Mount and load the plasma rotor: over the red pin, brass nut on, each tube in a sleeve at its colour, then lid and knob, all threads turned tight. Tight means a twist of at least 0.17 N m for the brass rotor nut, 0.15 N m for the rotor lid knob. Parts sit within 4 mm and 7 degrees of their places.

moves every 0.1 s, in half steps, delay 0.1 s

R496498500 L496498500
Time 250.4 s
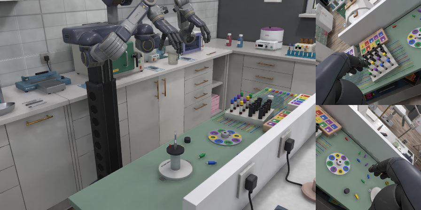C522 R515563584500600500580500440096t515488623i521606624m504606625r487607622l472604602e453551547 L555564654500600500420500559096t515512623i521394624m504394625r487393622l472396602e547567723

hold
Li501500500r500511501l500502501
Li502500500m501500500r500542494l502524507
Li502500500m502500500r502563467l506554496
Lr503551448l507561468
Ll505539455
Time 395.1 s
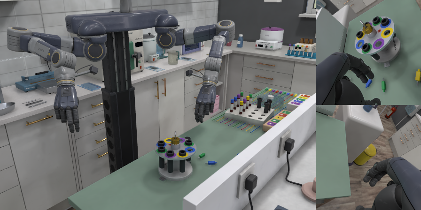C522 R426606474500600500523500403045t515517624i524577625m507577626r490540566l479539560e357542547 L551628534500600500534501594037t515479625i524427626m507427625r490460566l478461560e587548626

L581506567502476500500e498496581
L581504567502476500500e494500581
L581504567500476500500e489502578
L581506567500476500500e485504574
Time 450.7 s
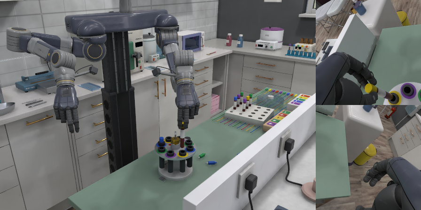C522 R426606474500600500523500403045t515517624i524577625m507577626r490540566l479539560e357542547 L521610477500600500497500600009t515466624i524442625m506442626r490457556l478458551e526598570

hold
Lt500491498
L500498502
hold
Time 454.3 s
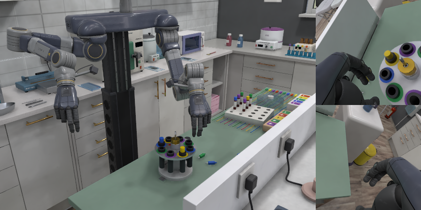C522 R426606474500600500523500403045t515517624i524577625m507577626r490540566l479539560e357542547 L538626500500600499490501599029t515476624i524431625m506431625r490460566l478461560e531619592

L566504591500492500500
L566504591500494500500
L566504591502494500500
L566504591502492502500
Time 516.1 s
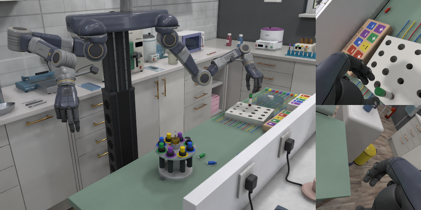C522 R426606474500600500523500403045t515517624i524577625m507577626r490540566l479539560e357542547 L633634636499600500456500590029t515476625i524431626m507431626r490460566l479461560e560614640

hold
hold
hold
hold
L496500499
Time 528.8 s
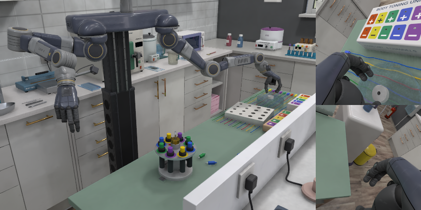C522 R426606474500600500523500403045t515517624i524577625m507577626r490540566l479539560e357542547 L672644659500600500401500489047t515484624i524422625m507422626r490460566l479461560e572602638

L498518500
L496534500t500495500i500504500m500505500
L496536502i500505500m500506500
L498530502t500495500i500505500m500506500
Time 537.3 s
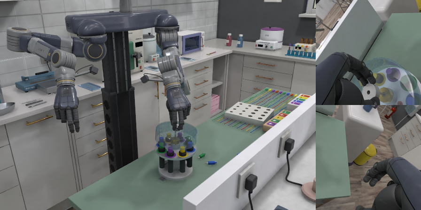C522 R426606474500600500523500403045t515517624i524577625m507577626r490540566l479539560e357542547 L515616490504600501472500596025t515476624i524440624m506434625r490457556l478458551e525608577

L494498501503500494500
L494498501501500494500
hold
hold
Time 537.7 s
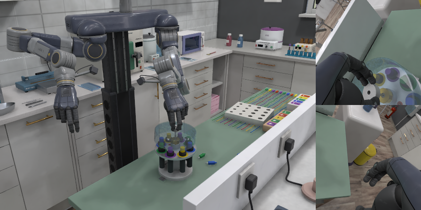C522 R426606474500600500523500403045t515517624i524577625m507577626r490540566l479539560e357542547 L513616489508600503472499596024t515476624i524440624m506434625r490457556l478458551e524607576

L502496504500500500500t498485496i500501500m500514494
hold
L500498504
L500504504
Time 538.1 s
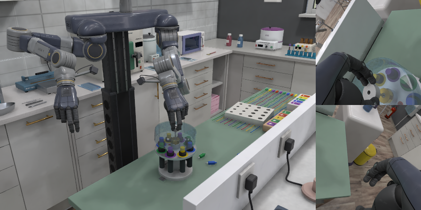C522 R426606474500600500523500403045t515517624i524577625m507577626r490540566l479539560e357542547 L514616489508600503472499596024t514476624i524440625m506434625r490457556l478458551e525607576

L500508504e506500501
L500508504
L500508502
L498510502
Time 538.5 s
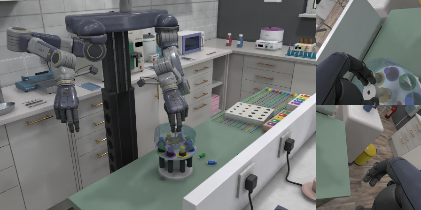C522 R426606474500600500523500403045t515517624i524577625m507577626r490540566l479539560e357542547 L514619489507600503472499596024t514476624i524440625m506434625r490457556l478458551e525607577

L499510504
L500508504
L500508504
L500508504
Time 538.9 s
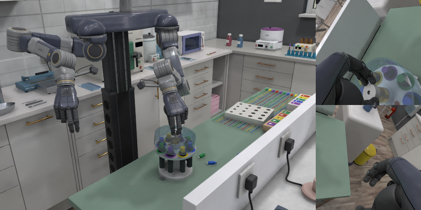C522 R426606474500600500523500403045t515517624i524577625m507577626r490540566l479539560e357542547 L514621489508600503472499596024t514476624i524440625m506434625r490457556l478458551e525609578

L500508504
L500508502
L500510502t500488497m499511495
L499506504t500495499m500504498
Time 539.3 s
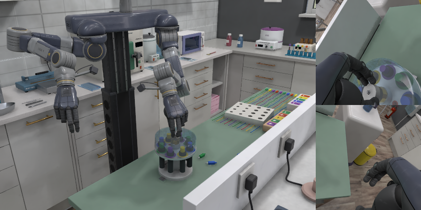C522 R426606474500600500523500403045t515517624i524577625m507577626r490540566l479539560e357542547 L514624489508600503472499596025t514476624i524440625m506434625r490457556l478458551e525609579

L500502504t500501500i500499500m500499500
Lt500502500i500497500m500498500
Lt500503500i500496500m500497500
Lt500503500i500495500m500496500
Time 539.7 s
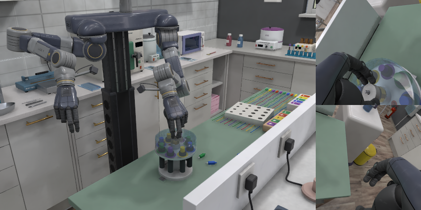C522 R426606474500600500523500403045t515517624i524577625m507577626r490540566l479539560e357542547 L514624489508600503472499596030t514479624i524438625m506431625r490457556l478458551e525610579

Lt500508500i500486500m500491500r500501502l500500502
Lt501505501i500487501r500502506l500501503
Lt501502501r500502504
Lr500502506l501502505
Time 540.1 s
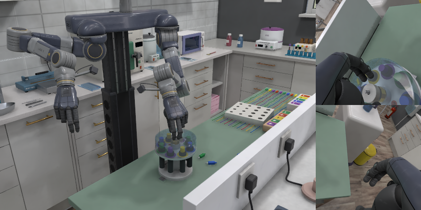C522 R426606474500600500523500403045t515517624i524577625m507577626r490540566l479539560e357542547 L514624489508600503472499596047t515485625i524424625m506423625r490459560l478459554e525610579

Re496534497 Lt500499500i500499500m500500501r500501505l500501503
Re490574497 Li500499500l500500503
Re492590497 Ll500500502
Re498592496 Lr500500501
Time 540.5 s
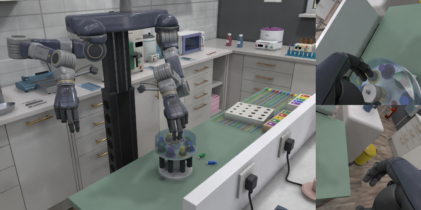C522 R426606474501600500523500403045t515517624i524577625m507577626r490540566l479539560e356555547 L514624489508600503472499596046t515484625i524423625m506422626r490460565l478460558e525610579

Re505592493 Lr500500501
Re517592488 Ll501500501
Re521590489
Re529588488 Ll501501501
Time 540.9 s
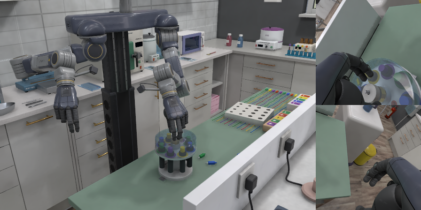C522 R426606474501600500523500403045t515517624i524577625m507577626r490540566l479539560e358575546 L514624489508600503472499596046t515484625i524423626m506423626r490460566l479460559e525610579

Re533582488
Re539576487
Re543574487
Re549570486
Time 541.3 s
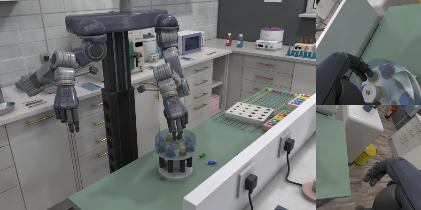C522 R426606474501600500523500403045t515517624i524577625m507577626r490540566l479539560e367593543 L514624489508600503472499596046t515484625i524423626m506423626r490460566l479461560e525610579

Re551564486
R502498504500498502500e553558485
Re547544486
R500500504500500500500
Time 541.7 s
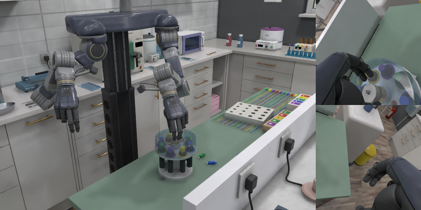C522 R426606474500600500524500403045t515517624i524577625m507577626r490540566l479539560e378606541 L514624489508600503472499596046t515484625i524423626m506423626r490460566l479461560e525610579

hold
hold
hold
hold
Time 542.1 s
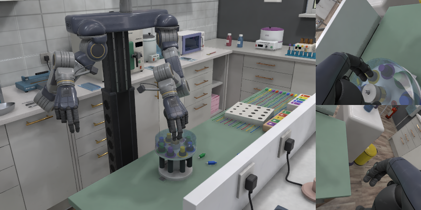C522 R426606474500600500524500403045t515517624i524577625m507577626r490540566l479539560e378606541 L513624489508600503472499596046t515484625i524423626m506423626r490460566l479461560e525610579

R529502508500490500500t500503500i500499500m499498499l500500499 L505472507497500508500
R560506517500480500500t500508499i500497500m499495499r500500498l500501498 L514448516496500515500
R584510524500472500500t500503500i500499500m500498499r500500499l500500499 L537454540495500511500
R594514529500466500500t500498500m500501500r499500500 L560474565
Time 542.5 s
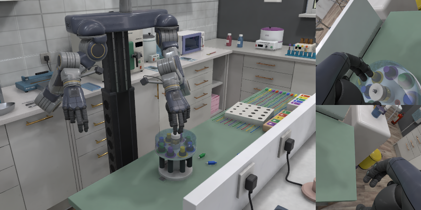C522 R437608477500600500536500407037t515522624i524575625m506574625r490540565l479539559e381607537 L517617493501600500472500596046t515484625i524423626m506423626r490460566l479461560e527610580

R598514530498464500500r500500501l500500501e526502469 L568486576
R598512530498466500500r500500501e526498465 L568488576
R595514533500466500500e530496462 L568488576
R593516535500464500500e532498464 L568488576
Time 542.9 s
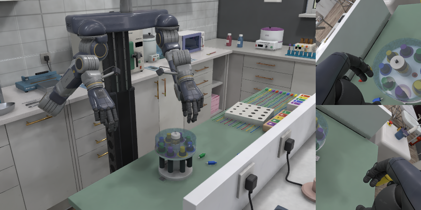C522 R459611483499600500560500420043t515518624i524576625m506576625r490540566l479539560e387607530 L532614510500600499472501596046t515484625i524423626m506423626r490460566l479461560e533617590

R589514537500464498500e534498468 L568488576
R588514542500466498500e536498467 L568488576
R584514548500466500500 L568490576
R583514552500464500500 L568490576
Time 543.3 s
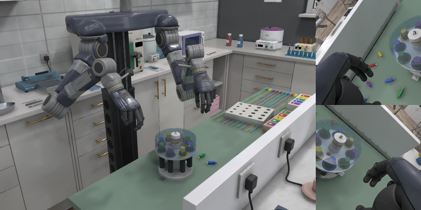C522 R479615492499600500580501440043t515518624i524576625m506576625r490540566l479539560e395607522 L548611526500600500472501596046t515484625i524423626m506423626r490460566l479461560e536621599

R580514557500464498500 L568488574
R576514561500466498500 L568488574
R572514564500466500500e543494475 L568488576
R571516566500464500500e545492474 L568488576
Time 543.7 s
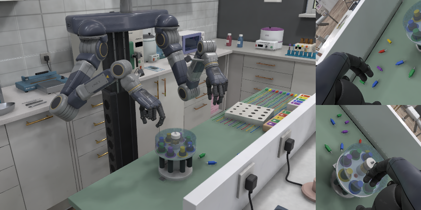C522 R496619505499600500593501464043t515518624i524576625m506576625r490540566l479539560e406606516 L563609543500600500472500596046t515484625i524423626m506423626r490460566l479461560e540622605

R567516570500464498500e548496480 L568488574
R564516575500466498500 L565488573
R562514577500466500500 L556490566
R560514579502464500500 L549492556
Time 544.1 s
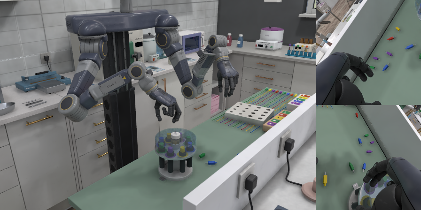C522 R512622521499600500600501490043t515518624i524576625m506576625r490540566l479539560e417606512 L577607558500600500472500596046t515484625i524423626m506423626r490460566l479461560e545621610

R558516581502464498500 L537494542e527492521
R558520579500466498500 L524494529e525494525
R556532576500468500500 L512496517
R551546570500470500500e551502506
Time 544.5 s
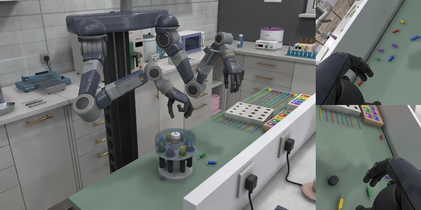C522 R525628538499600500598501517043t515518624i524576625m506576625r490540566l479539560e432605511 L584606565500600500472500596046t515484625i524423626m506423626r490460566l479461560e550620614

R539564558500474498500e534512514
R529578543502480498500e517522522
R517580526502488498500e503526524
R506574513e493524523
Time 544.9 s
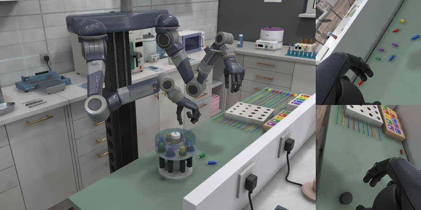C522 R533644548499600500594501533043t515518624i524576625m506576625r490540566l479539560e437609515 L584606565500600500472500596046t515484625i524423626m506423626r490460566l479461560e549620614

R499558504
R498540500
R498520500500500500500
hold
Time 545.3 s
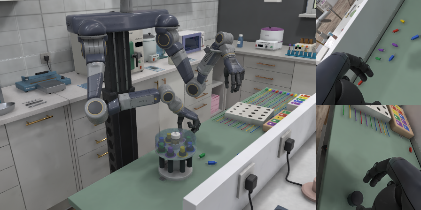C522 R533654549499600500594501533043t515518624i524576625m506576625r490540566l479539560e435612518 L584606565500600500472500596046t515484625i524423626m506423626r490460566l479461560e549620614

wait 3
L496498500
R496498500 L494498499
hold
R498498500
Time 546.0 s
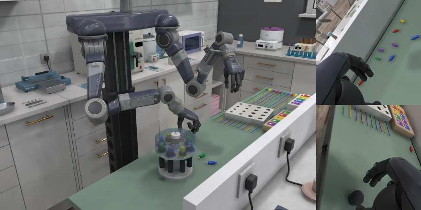C522 R533653548499600500594501533043t515518624i524576625m506576625r490540566l479539560e435612518 L583606565500600500472500596046t515484625i524423626m506423626r490460566l479461560e549620614

R498498500 L496500500
hold
R498500500
R498516500
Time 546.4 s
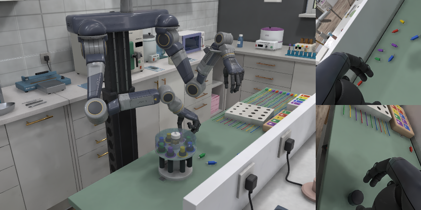C522 R533653548499600500594501533043t515518624i524576625m506576625r490540566l479539560e435612518 L583606564500600500472500596046t515484625i524423626m506423626r490460566l479461560e549620614

R498536502t500502500i500498500m500498500
R498540502t500505500i500496500m500496500
R498536500m500496500
R498522500t500504500i500496500m500496500
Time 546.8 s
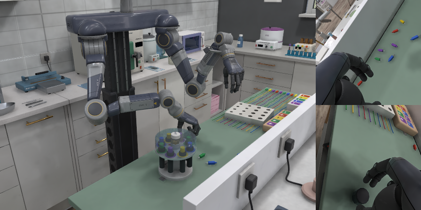C522 R533661549499600500594501533038t515521624i524573625m506573625r490540566l479539560e434614520 L583606564500600500472500596046t515484625i524423626m506423626r490460566l479461560e549620614

R498508500t500503500i500496500m500496500
Rt500503500i500496500m500496500
Rt500503500i500496500m500496500
Rt500503500i500496500m500496500
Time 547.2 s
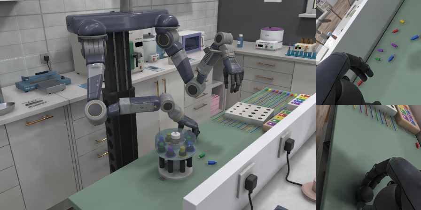C522 R533663548499600500594501533029t515524624i524568625m506569625r490540566l479539560e434615521 L583606564500600500472500596046t515484625i524423626m506423626r490460566l479461560e549620614

Rt500503500i500496500m500496500
Rt500499500i500498500m500499500
Rt500508498i499497499m500497499r500500499l500500499
R498496502t502519495i499493498m500493497r500500497l500500497
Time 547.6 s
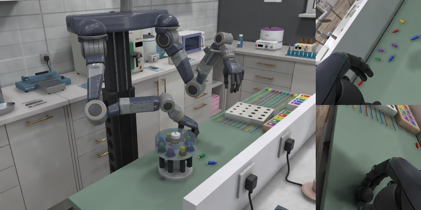C522 R533663548499600500594501533027t515524624i524566625m506566625r490540566l479539560e434615521 L583606564500600500472500596046t515484625i524423626m506423626r490460566l479461560e549620614

R498474500500494498500t503529490i498488496m500488495l501500497
R498446498500488498500t502526491r500500497
R495422493500480500500t502525491i498486495m499486494r500500497l501501498
R494406487500474500500i498486496l501501498e522448451
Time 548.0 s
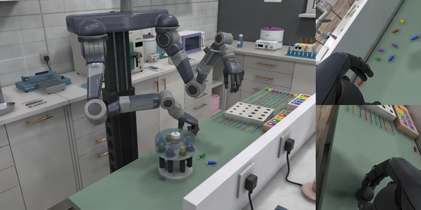C522 R533655548500600500592500539022t516529623i524565625m506566625r490540563l479539557e436611516 L583606565500600500472500596046t515484625i524423626m506423626r490460566l479461560e549620614

R491406473500470500500r500500497l500500498
R485416460500466502500r500500497l500500498
R481430446500464502500
R478442436502464500500r500501497l500501498
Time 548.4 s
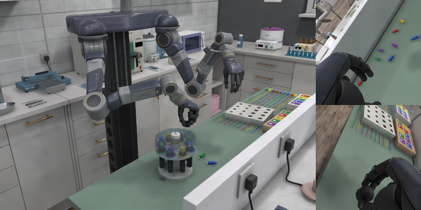C522 R531635541500600499580501560022t516529624i523565625m505566625r490540559l479540554e438599507 L583606564500600500472500596046t515484625i524423626m506423626r490460566l479461560e549620614

R475454430502466500500
R475462425500466500500
R476466422500464500500r499501499l500501499
R477468424500464500500
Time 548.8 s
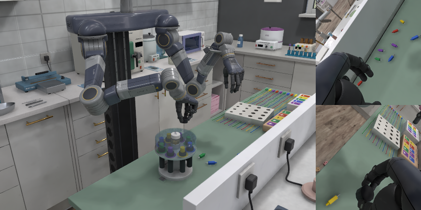C522 R526626524500600500561500579022t516529624i523565625m505566625r490541557l479541552e439592502 L583606564500600500472500596046t515484625i524423626m506423626r490460566l479461560e549620614

R475468425500464500500e518452482
R474466423500466500500m500487495r500502499 L498498502
R474466423498466500500
R475468427498464500500
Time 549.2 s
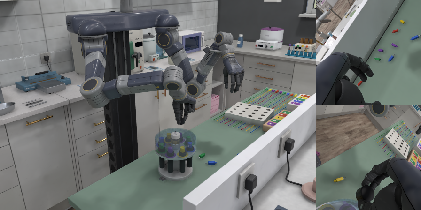C522 R520618506500600501537499593022t516529624i523565625m505566625r490543556l478542551e443581499 L583606564500600500472500596046t515484625i524423626m506423626r490460566l479461560e549620614

R478472432498468500500
R481478442500472500500
R485494462500478502500t501525491
R492512481498486502500
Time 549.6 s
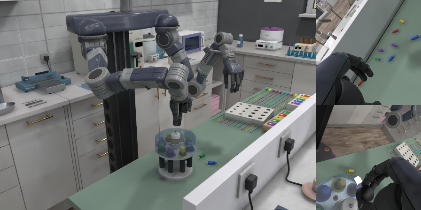C522 R516613492500600501515499599022t516529624i523565625m506566625r490543556l478542551e450573498 L583606564500600500472500596046t515484625i524423626m506423626r490460566l479461560e549620614

R495514495498494500500
R496506500498498500500
R496500502
hold
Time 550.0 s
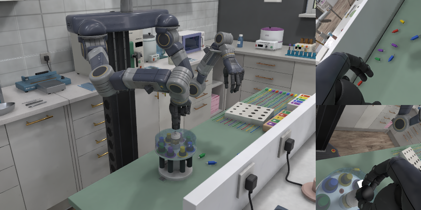C522 R515615490500600500510500600022t515529624i523565625m506566625r490543556l478542551e451573499 L583606564500600500472500596046t515484625i524423626m506423626r490460566l479461560e549620614

hold
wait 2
R500500504
hold
hold
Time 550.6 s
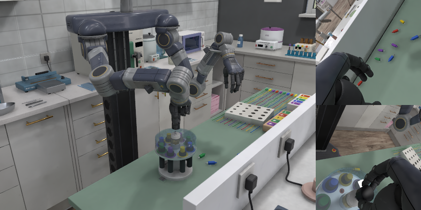C522 R516615491499600500510500599022t515529624i523565625m506566625r490543556l478542551e451573499 L583606564500600500472500596046t515484625i524423626m506423626r490460566l479461560e549620614

hold
R494506499
R492516497
R494518499
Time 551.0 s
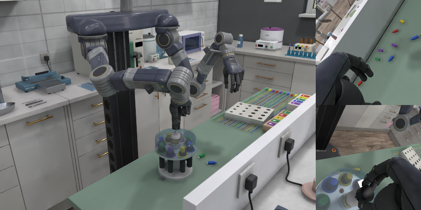C522 R515617490499600500510500599022t515529624i523565625m506566625r490543556l478542551e451574499 L583606565500600500472500596046t515484625i524423626m506423626r490460566l479461560e549620614

R496514500
R498512502
R498512502
hold
